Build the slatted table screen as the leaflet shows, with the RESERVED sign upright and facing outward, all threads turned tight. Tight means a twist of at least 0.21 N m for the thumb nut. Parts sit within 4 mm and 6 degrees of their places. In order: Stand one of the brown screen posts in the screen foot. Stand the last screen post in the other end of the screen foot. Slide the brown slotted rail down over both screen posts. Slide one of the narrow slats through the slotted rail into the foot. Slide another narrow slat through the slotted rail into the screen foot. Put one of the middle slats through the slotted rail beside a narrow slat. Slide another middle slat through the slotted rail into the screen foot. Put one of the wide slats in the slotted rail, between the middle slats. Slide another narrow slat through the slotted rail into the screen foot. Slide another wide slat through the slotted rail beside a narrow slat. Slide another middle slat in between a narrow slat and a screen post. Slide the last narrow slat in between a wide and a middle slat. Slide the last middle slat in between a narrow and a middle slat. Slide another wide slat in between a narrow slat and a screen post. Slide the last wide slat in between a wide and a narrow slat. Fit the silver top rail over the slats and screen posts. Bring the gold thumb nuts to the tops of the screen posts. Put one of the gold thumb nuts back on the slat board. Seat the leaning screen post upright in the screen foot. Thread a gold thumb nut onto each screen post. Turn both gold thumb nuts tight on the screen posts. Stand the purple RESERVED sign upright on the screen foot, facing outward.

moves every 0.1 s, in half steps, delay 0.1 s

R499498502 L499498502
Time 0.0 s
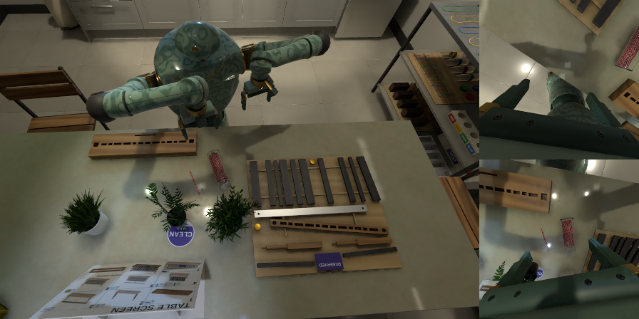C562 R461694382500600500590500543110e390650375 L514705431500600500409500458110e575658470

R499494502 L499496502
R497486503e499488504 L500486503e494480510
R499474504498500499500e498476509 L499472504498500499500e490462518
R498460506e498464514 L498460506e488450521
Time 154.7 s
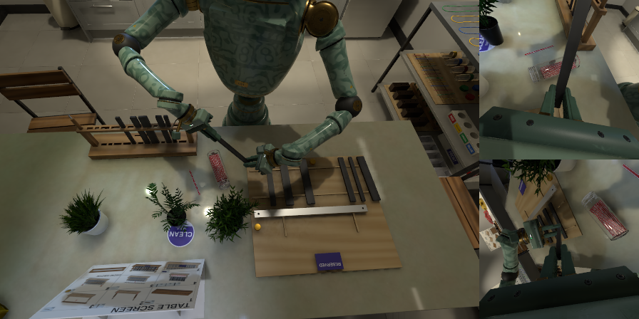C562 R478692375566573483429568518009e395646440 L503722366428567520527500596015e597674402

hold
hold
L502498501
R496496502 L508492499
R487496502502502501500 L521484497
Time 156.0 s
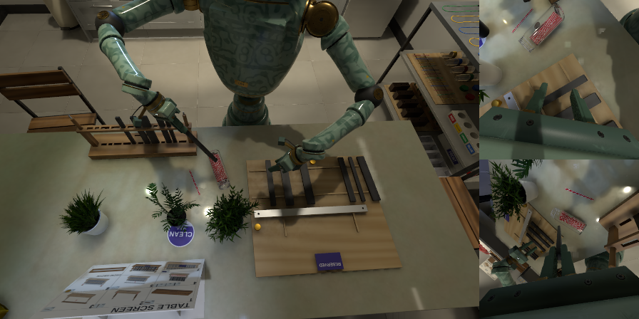C562 R444684378550585486431549553009e383631450 L534723362454588513564523573045e612662404

R371468516523534517500e481452531 L619530493470568459500
R369468515521536518500 L616530493475568458500
R371470516520536520500 L600532493483556465500
R371470516520536520500 L586536494488544471500
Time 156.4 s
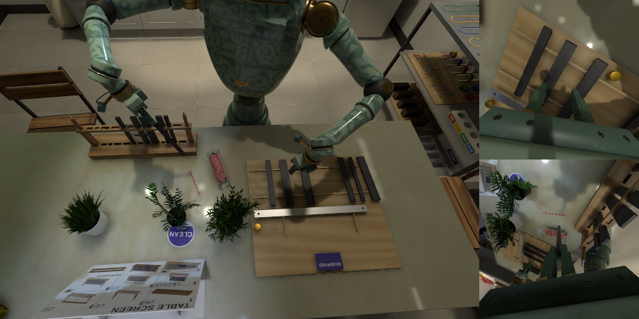C562 R417678382536593490442531576009e379622458 L559730361485599504595513529045e618657406

R371470516517536520500 L555530497494526482500
R372468515514536520500 L525522498496510492500
R369468515513538522500e500472506 L508512499
R371468516513538522500e505470497
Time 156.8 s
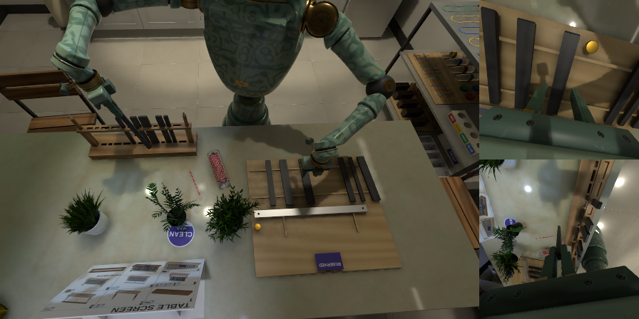C562 R389671385520598494462513591009e378617461 L571736359500600500600500507045e620656408

R370466518510538522500e506476492
R372466518509534521500e510482485
R383476524506524515500e507492485
R399484530504516511500e504496493
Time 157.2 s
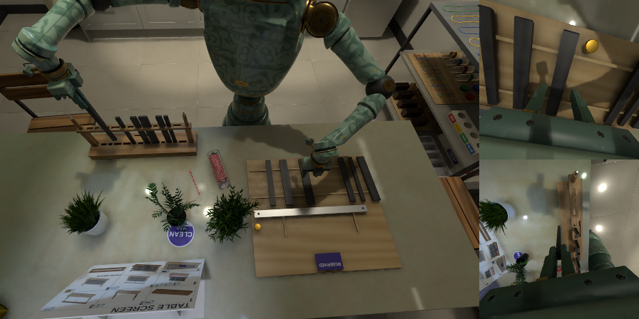C562 R362664388505600499486502599009e379612459 L571737359500600500600500507045e620657408

R431496536
R463504534
R485506524500500503500
hold
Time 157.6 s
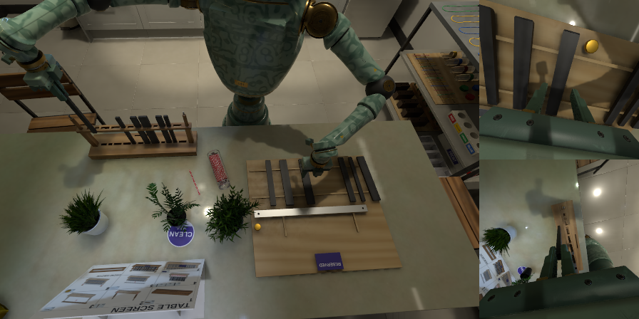C562 R347663395500600500493500600009e378612460 L571737359500600500600500507045e620657408

hold
hold
hold
hold
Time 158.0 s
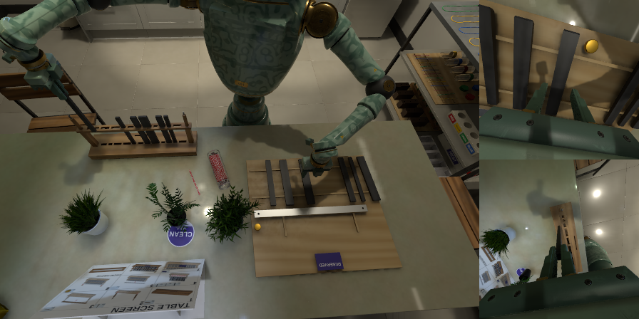C562 R346663396500600500493500600009e378612462 L571737359500600500600500507045e620657408

R499500507 L500510500
R501500514 L500524500
R501500524 L502542501
R500502528 L502552501
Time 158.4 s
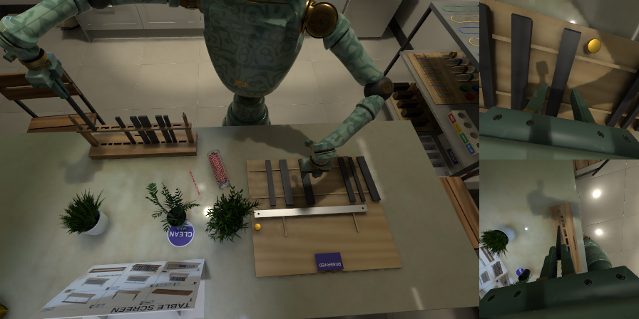C562 R346664398499600500493500600009e377612463 L571740359500600500600500507045e619658408

R498504524 L502550501500500500500
R500508516500500500500 L500542500
R500514506 L500528500
R500518503 L500516500500500500460
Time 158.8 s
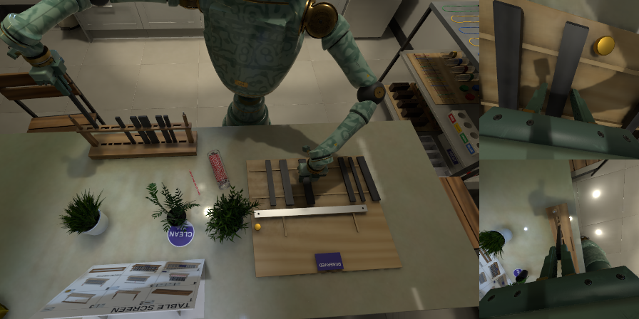C562 R346665402499600500493500600009e375613469 L571751359500600500600500508045e615664408

R500518500 L500506500500500500460
R500514500 L500502500500500500490
R501506498 L500502500500500500490
L500502500500500500490
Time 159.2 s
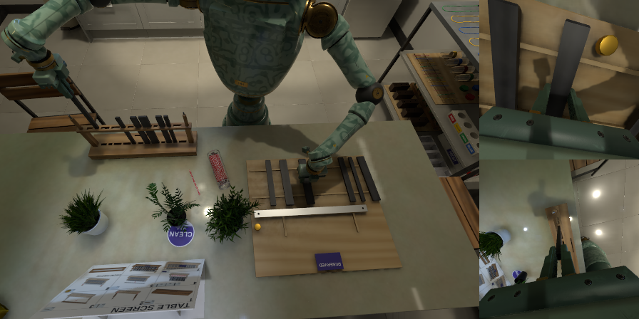C562 R346669402499600500493500600009e375615469 L572752359500600500600500508033e614665408

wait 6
R501500498
hold
hold
hold
R500508500 L500492500
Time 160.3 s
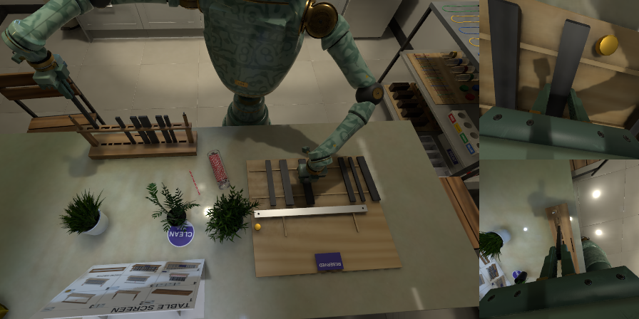C562 R346669402499600500493500600009e375615469 L571752359500600500600500507033e614665408

R502520501 L500478500
R502540501 L501458498
R502556501 L500446500
R502566501 L500450500
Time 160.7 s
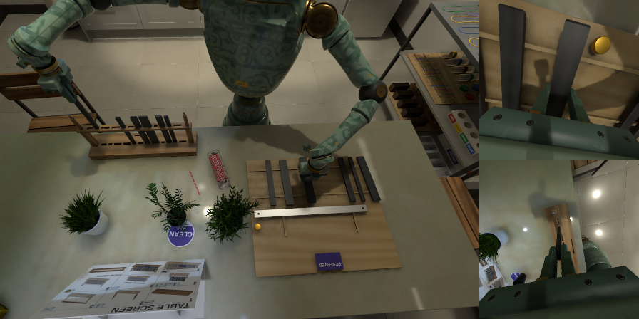C562 R346675402499600500493500600009e375617469 L572746359500600500600500508033e616662408

R500570500 L500464500
R500570500 L502482501
R502564501e503518497
R502552501
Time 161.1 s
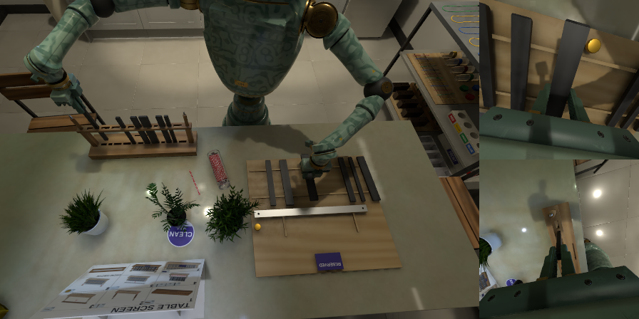C562 R346690402500600500493500600009e375623468 L571739359500600500600500507033e619658408

R502540501
R500530503
R500522500 L500498500
R500520500
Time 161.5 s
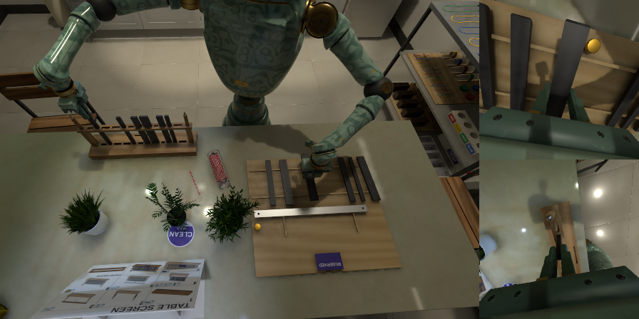C562 R346697402500600500493500600009e375626467 L572739359500600500600500507033e619658408

R499522502
hold
hold
R499522502
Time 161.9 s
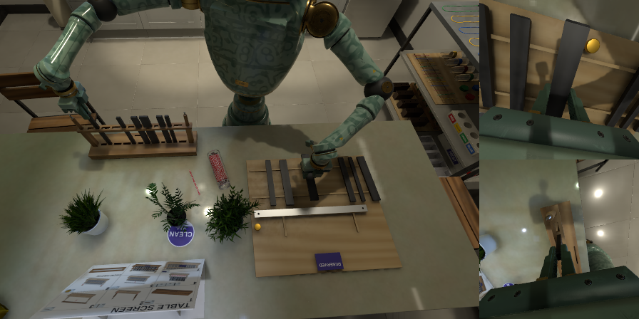C562 R346697402499600500493500600009e375626467 L572739359500600500600500507033e619658408

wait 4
L494498498
hold
hold
hold
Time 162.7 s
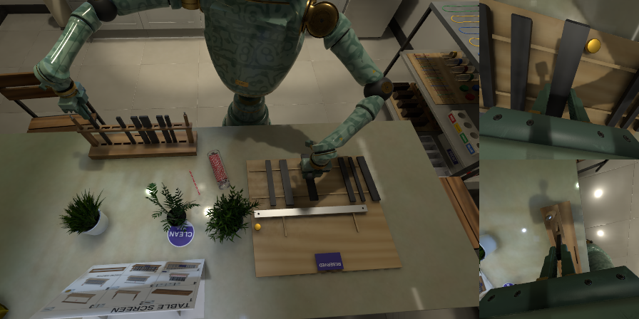C562 R347698402499600500493500600009e375626467 L572739359500600500600500507033e618658408

R499518502
R499512502
R499506502
R500500503
R500496503
R502494501500500503500
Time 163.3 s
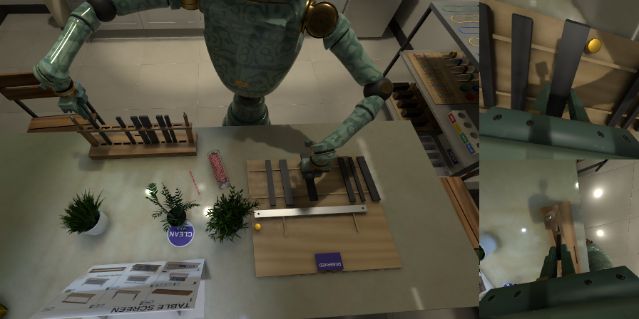C562 R346697402500600500493500600009e375626467 L571739359500600500600500507033e618658408

hold
R502498501
R502504501
R502508501
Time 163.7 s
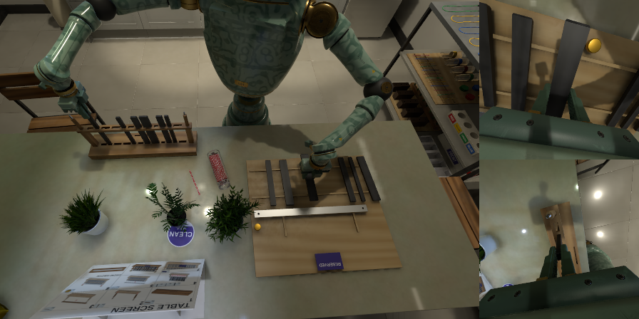C562 R347697402498600500493500600009e375626468 L571739359500600500600500507033e618658408

R502508501
R500506500
hold
hold
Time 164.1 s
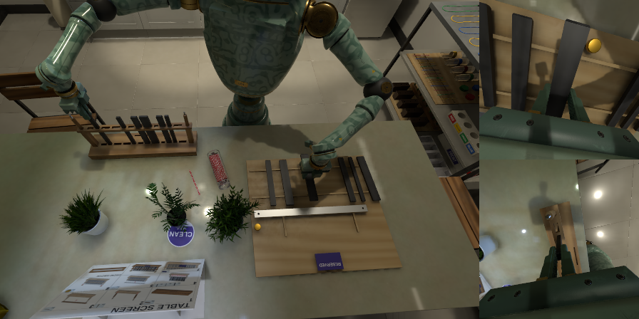C562 R347699402498600500493500600009e375626467 L571739359500600500600500507033e618658408

hold
R502504501 L485494503500494506500
R502510501 L462486505502484510500
R502518501 L430474509506470518500
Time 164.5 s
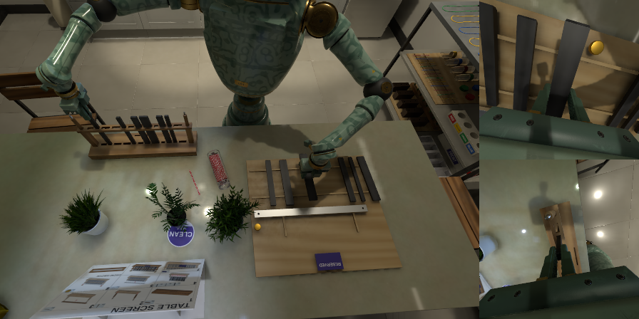C562 R347699402498600500493500600009e375626467 L569739359498600501599502511033e618658408

R499524502500500500500 L400462513511460527500
R499522502 L385456515515454531500
R500518500500500500519 L379452516518450531500
R503512500 L378452514524450531500
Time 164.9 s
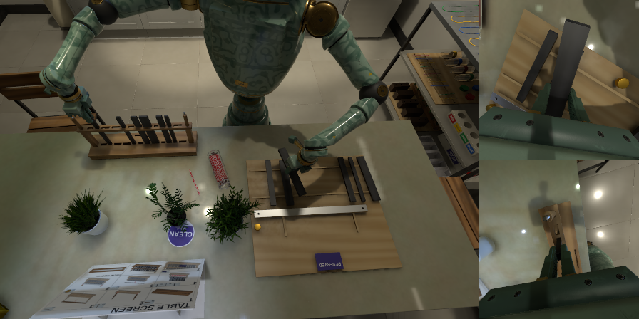C562 R346704402498600500493500600009e375628467 L548730362478597506590518541033e615660405

L374452516527450530500
R499490502 L376450516529452530500
R500472503 L375448517532452530500
R506450500 L378448514534454528500
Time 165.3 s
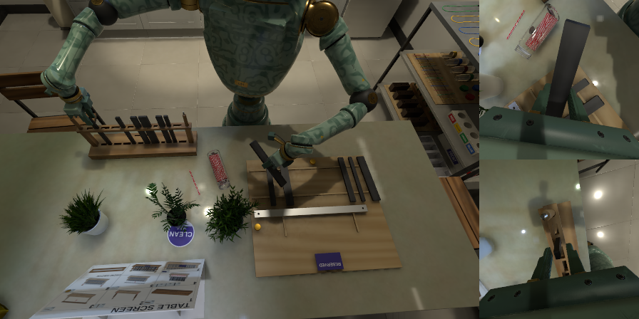C562 R347704402498600500493500600028e375629466 L521720365454588513564522574033e607665401

R515434497500496497508 L378448514536456528500
R542436491498486493500e496468515 L386450514536460525500
R573450485496476486500 L397456513534466521500
R602468479494468482500 L427468509525476516500
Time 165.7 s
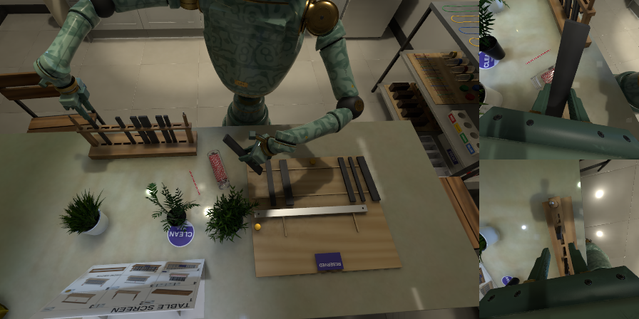C562 R353691401501600499486502599036e374624469 L496709369434573518535508593033e596670397

R619480475491462479500 L458480506517486511500
R628486472490460478500 L482492503
R633484473488460477500e502500491
R631484472485460477500e503500490 L500500500500500500500
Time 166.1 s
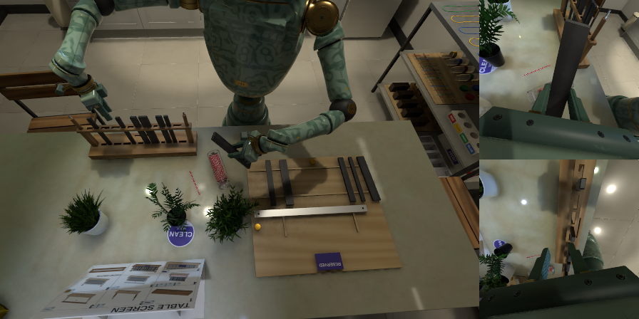C562 R378687395517598494461512591036e374623470 L488705370428566520526500597033e590672396

R628484472483460477500e504506485
R631486472483460477500e508510475
R630484471480460478500e509512474
R630484471478462479500e510516472
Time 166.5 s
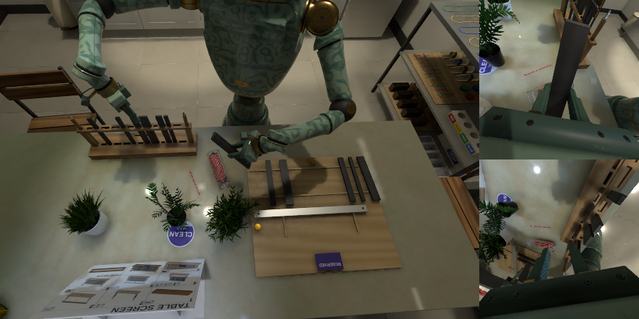C562 R405684389534594490440530574036e375623467 L488705370428566520526500597033e590672396

R631484472476462479500e514518465
R630484474474464481500
R628482472471464481500
R628482472471466481500
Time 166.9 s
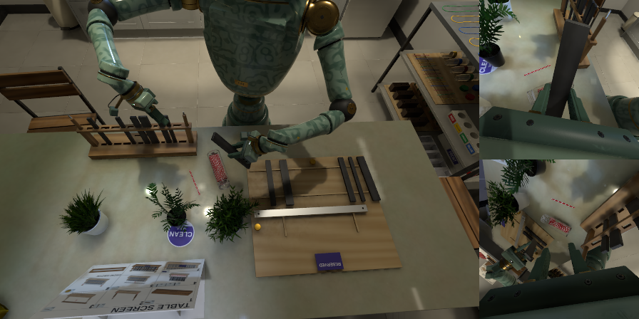C562 R432680383550586486429550549036e378627460 L488705370428567520526500597033e590672396

R628484472471468481500e527528452
R623490473476476485500e533524449
R613498475482484490500e537520447
R586504481488490492500
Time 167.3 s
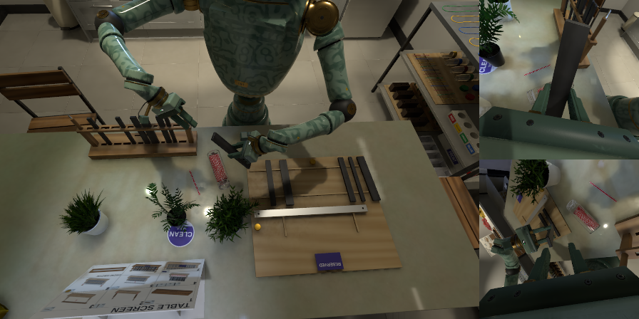C562 R458678377562576483427564524036e384632449 L488705370428567520526500597033e590672396

R557512488
R526510494
R510504498
hold
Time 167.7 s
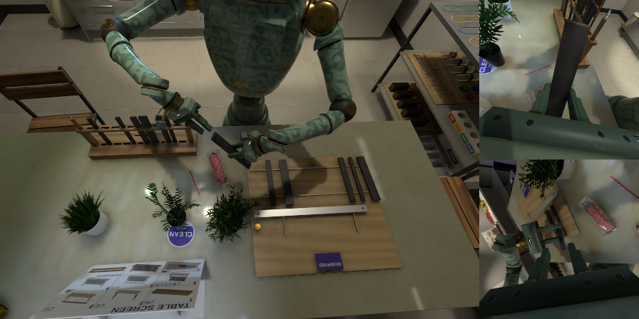C562 R468680375565574483428567519036e389635443 L488705370428567520526500597033e590672396

R502500501
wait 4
L502498501
L503498503
L503500503
L502500501
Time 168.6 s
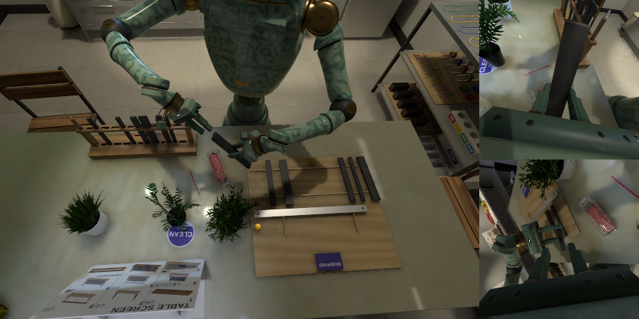C562 R468680375565574482428567519036e389635443 L488705370428567520526500597033e590672396

hold
hold
R504504501
R510512501
R520526498
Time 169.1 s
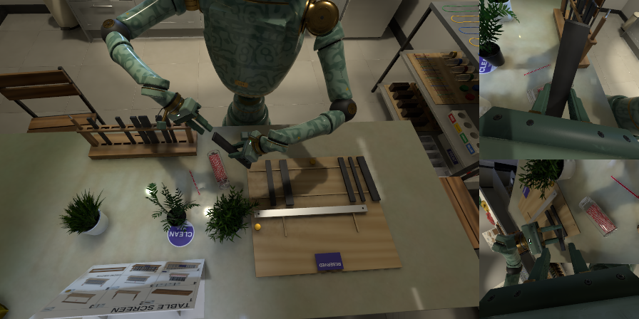C562 R469680375565574482428567519036e389635443 L488705370428567520526500597033e591672396

R528536498
R533540499
R530538499
R524528499500500500500
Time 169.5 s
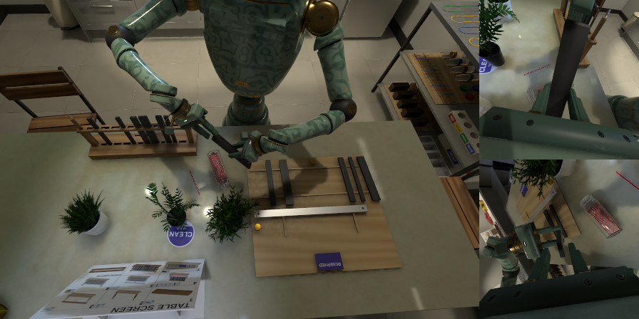C562 R474687374565574483428567519036e392640440 L488705370428567520526500597033e590672396

R516518500500500500464
hold
hold
hold
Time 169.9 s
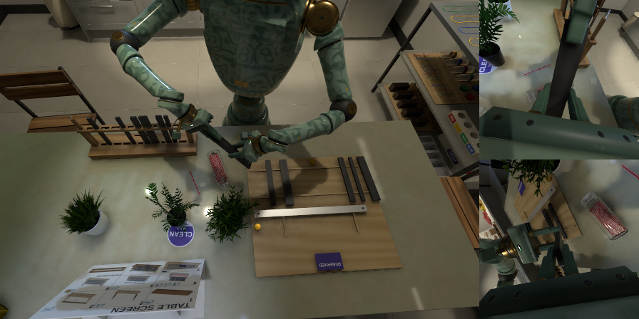C562 R478692374565574483428567519009e395642438 L488705370428566520526500597033e590672396

L500500500500500500514
R500500500
hold
L502498501
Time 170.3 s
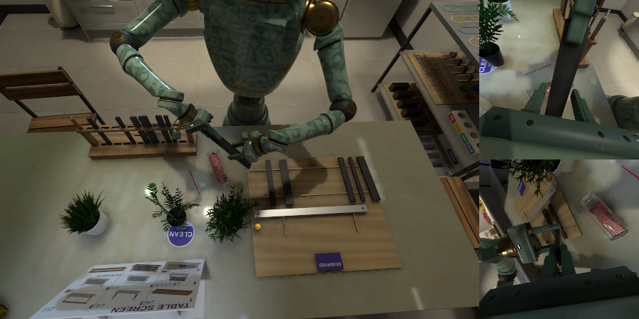C562 R478692374565574483428567519009e395642438 L488706370428566520526499596047e590672396

hold
R497498500 L508492499
R490496502503502500500 L518486497
R466490506509508505500 L539478494503496497500
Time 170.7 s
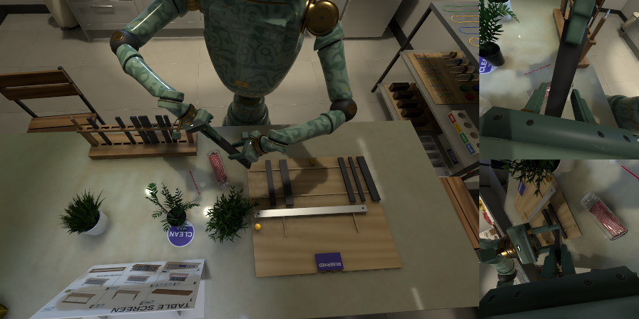C562 R477692374565574483428567519009e395642438 L489705370428566520526499596047e591672396

R440482509515516507500e475464518 L563476490508490491488
R412476514522522511500e464450527 L587492490516478482500
R391472518527528515500e462444533 L606512493525468474500
R380470519528530516500e463444537 L619526496530460468500
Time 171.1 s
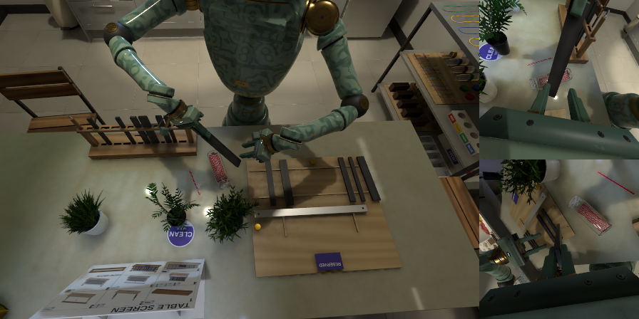C562 R465689376559579484428561534009e390636442 L501701368431570518518492598035e601666397

R378468517525532516500 L623532497530456465500
R375468517525534516500 L628536498528452464500
R375468517524534518500 L628536498527450465500
R378468517523534519500 L626536497524448465500
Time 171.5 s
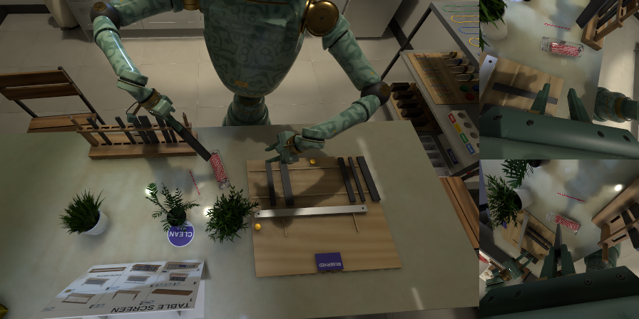C562 R439682379546588487433543560009e382625451 L527708366445582514482472594035e616656402

R378468517521536518500 L626536497521448466500
R375468517520538520500e488462529 L629534496518446466500
R374468519517536520500e492462522 L627534495516444469500
R377466519517536520500e496464517 L624532495513444469500
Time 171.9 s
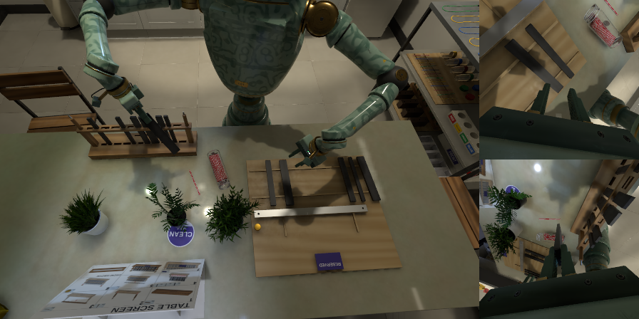C562 R413676383530595491448524582009e379618458 L554716365462592510440467573035e625646409

R375468517516538521500 L626534497510444469500
R375466517513538522500 L627532495506442468500
R375468517512538520500 L626532497505442470500
R375468517509536521500 L626530497500444472500
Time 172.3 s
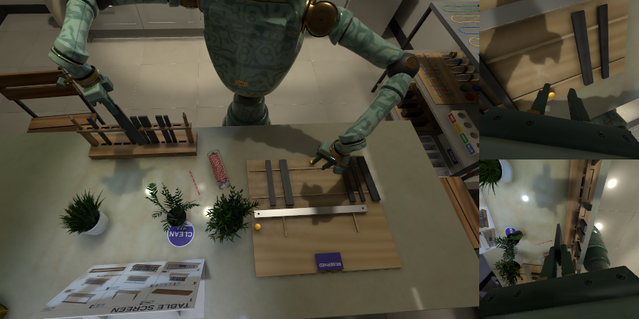C562 R387669386514599496470508595009e378611462 L581723364479598505410479538035e631638414

R380468519507532519500 L624532495499446473500
R397478528504522514500e499490507 L616534496497456479500
R419490537502512510500e494492516 L602536497496468486500
R451500537 L574534500499482492500
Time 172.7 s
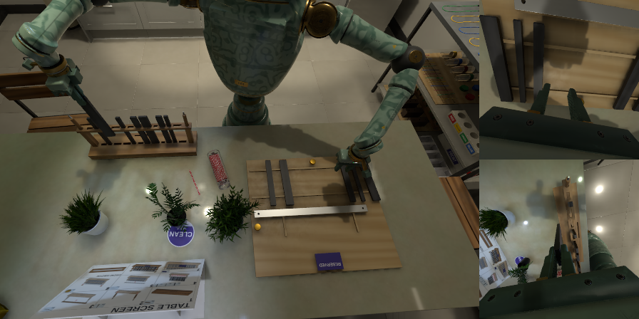C562 R362663391502600499491501600009e378609462 L607731363496600501400496500035e633634417

R478504529 L543526499
R494506516 L517516501498500499500
L506506500
hold
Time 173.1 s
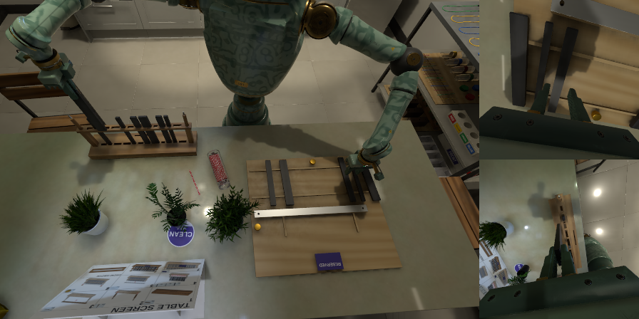C562 R356663397499600500493500600009e376609467 L618737363500600500400500492035e633636417

hold
hold
R499500507 L498510499
R497502513 L498524499
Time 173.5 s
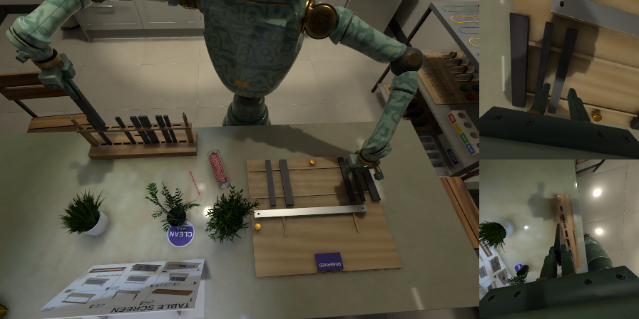C562 R356663397499600500493500600009e376609467 L618737362500600500400500492035e633636417

R495504522 L500542497
R494504529 L501554496
R495506525 L500554497
R497508516 L500544497
